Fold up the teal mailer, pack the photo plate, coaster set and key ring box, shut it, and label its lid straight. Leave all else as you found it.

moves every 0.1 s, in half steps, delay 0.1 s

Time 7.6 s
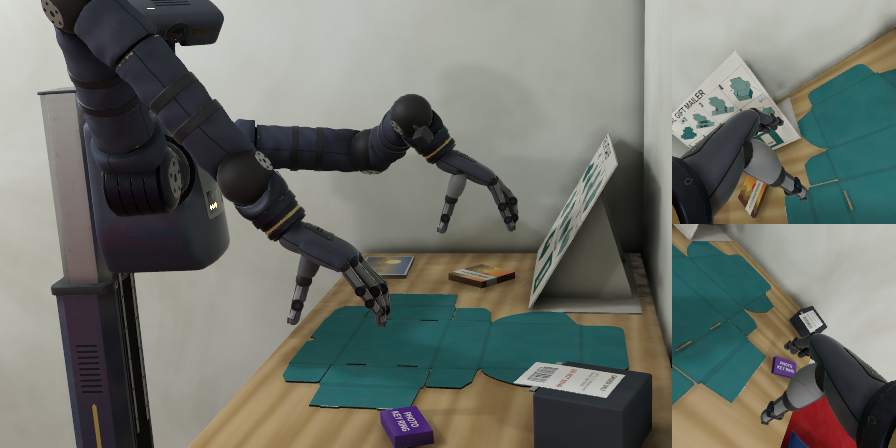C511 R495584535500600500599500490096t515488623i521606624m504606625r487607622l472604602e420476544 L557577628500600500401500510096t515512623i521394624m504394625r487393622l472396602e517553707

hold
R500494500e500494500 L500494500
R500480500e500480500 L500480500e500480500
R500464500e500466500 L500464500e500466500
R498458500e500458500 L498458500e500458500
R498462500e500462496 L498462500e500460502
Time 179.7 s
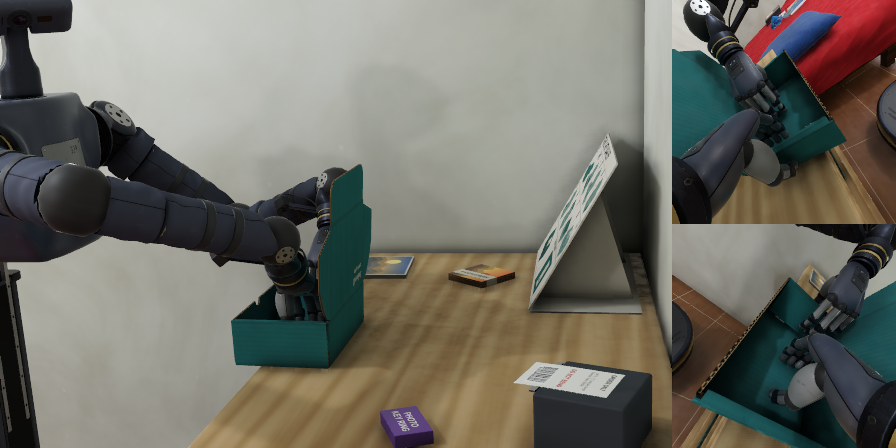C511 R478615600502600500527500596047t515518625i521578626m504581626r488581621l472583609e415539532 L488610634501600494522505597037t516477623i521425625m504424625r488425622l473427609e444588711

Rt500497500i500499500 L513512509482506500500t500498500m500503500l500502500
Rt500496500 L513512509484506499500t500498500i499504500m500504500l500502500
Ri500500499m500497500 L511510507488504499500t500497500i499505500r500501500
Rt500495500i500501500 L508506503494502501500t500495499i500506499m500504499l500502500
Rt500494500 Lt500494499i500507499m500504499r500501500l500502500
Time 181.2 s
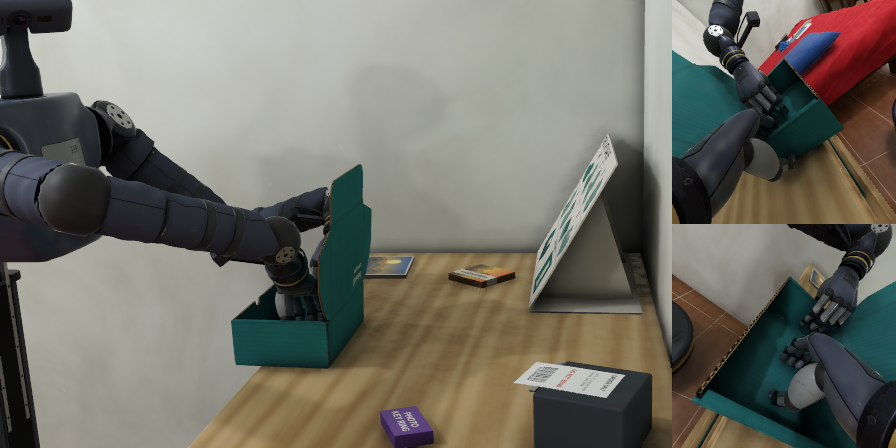C511 R478615600501600500527500596048t515516624i521579625m504578625r488581621l472583609e415539532 L490612636501597478528521594020t516467623i521431625m504431625r488431622l472434609e441591714

Rt500488500m499502500 L504506500516498497500t501485495i499514497l501502500
Rt500488500m499503500 L504508498526498494500t501484494i499515496r500502500
R495536492 L506508497530498493500t502482493m500508497
Ri500503501m500502501 L506510497531496493500t502481493i499515496l500501500
Rm500502501 L506512497531496493500t502479492m501508498r500502500
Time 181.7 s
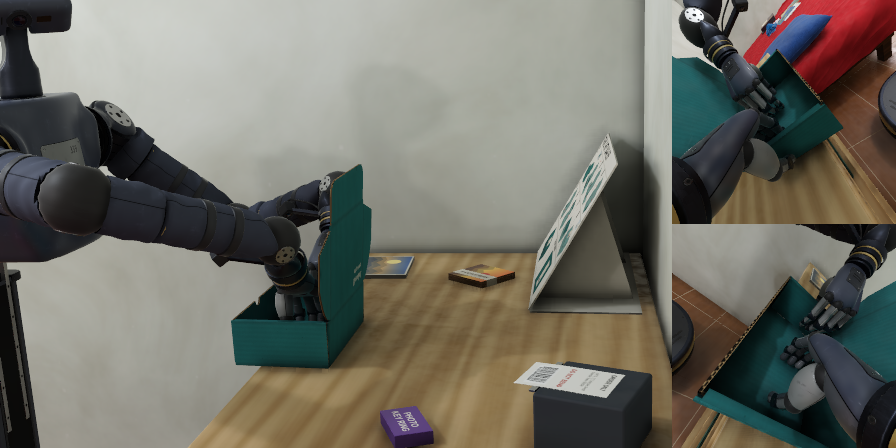C511 R478615600501600499527500596053t515512624i521580625m504580625r488581621l472583609e415539532 L490612636506600495528503596020t516467623i521432625m504432625r488433621l473435609e444589712

L506516499528498493500t502477491i499515496l500501500
L506520503520498496500t502475490l500501500
Rt500497500i500503501 L507524505512498499500t502474489i500515496r500501500l500501500
Rt500498500 Lt503472488m500508498l500501500
Rt500499500 Lt503471487i500515496r500501500l500501500
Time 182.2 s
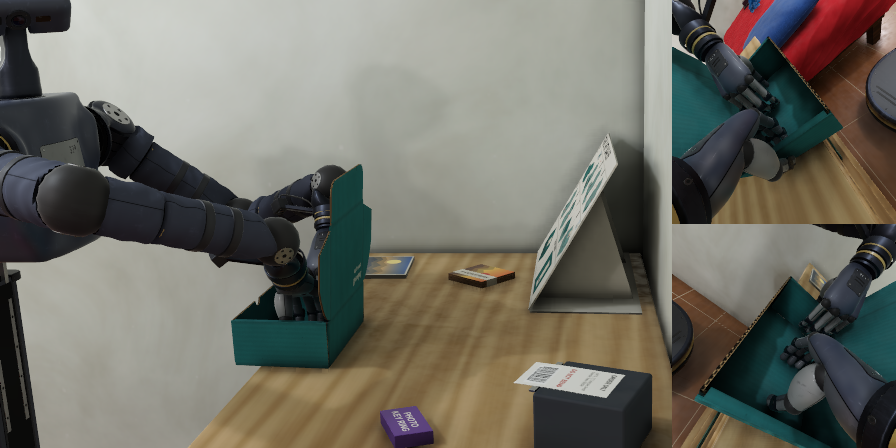C511 R478615600502600500527500596058t515508624i521581625m504581625r488581621l472583609e415540532 L490611635511599509526489596020t516469624i521434625m504433624r488434621l473437609e447586709

Rt500500501 Lt503470486i499516496m500509498
Rt500501501i500502501m501501501
Rt500502501 L509522507502500502500t503468485i499517495r500502500
Rt500502500m501500501 L509514509492500505500t504467484
Rt500503500 L509508511481500508500
Rt500504500 L509504511475500510500t504466483i500519494m500510497r500503499
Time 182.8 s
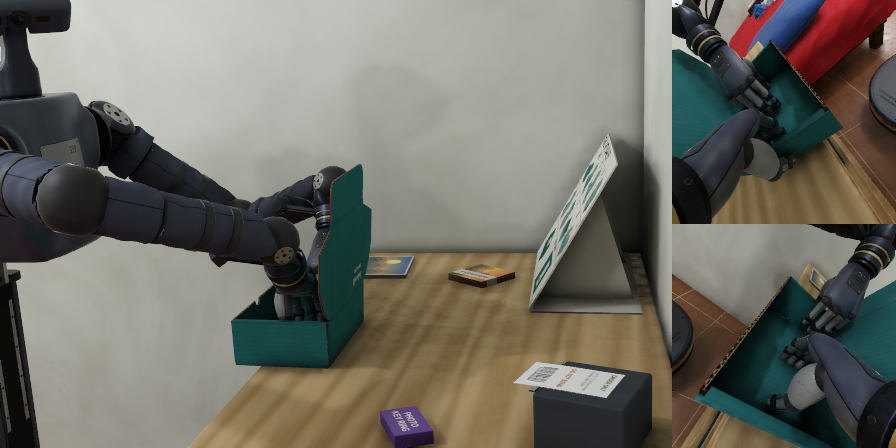C511 R478615600501600500527500596057t515509625i521581626m504581626r488581621l472583609e415539532 L490611635509600502527496596019t516467623i520433625m504433625r488434622l473438609e446586710

Rt500505500i500501501 L509500509473500511500i500520493m500511496r500504499
Rt500506500 L507498507471502509500t504466482i499523492m500514495r500505499l500503499
Rt500507499 L506496503472502507500
Rt499508499 Lt504471484i499516495m501508498r500504499l500502500
Rt499508499 Li500517494r500504499
